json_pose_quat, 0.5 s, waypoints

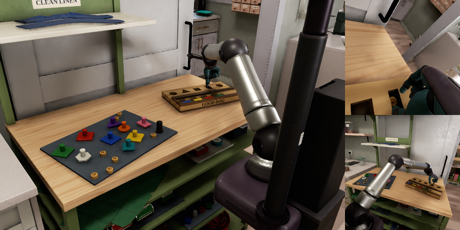R 678 -382 62, 2 -4 -100, 54 -84 5, 17, tips 15 25 124, 15 69 126, 6 44 71, -10 41 63, -21 39 58. Base. Camera -322 758 625, 67 -59 -45, -66 -75 2
{"arm": {"position": [0.678, -0.382, 0.062], "rotation": [0.023, 0.960, 0.280, 0.006], "gripper": 0.017, "thumb": [0.015, 0.025, 0.124], "index": [0.015, 0.069, 0.126], "middle": [0.006, 0.044, 0.071], "ring": [-0.010, 0.041, 0.063], "little": [-0.021, 0.039, 0.058]}, "base": [0.000, 0.000, 0.000]}

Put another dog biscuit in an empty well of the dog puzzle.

{"arm": {"position": [0.699, -0.184, 0.078], "rotation": [0.024, 0.922, 0.386, 0.008], "thumb": [0.015, 0.024, 0.124], "middle": [0.006, 0.043, 0.074], "ring": [-0.010, 0.041, 0.065], "little": [-0.021, 0.039, 0.060]}}
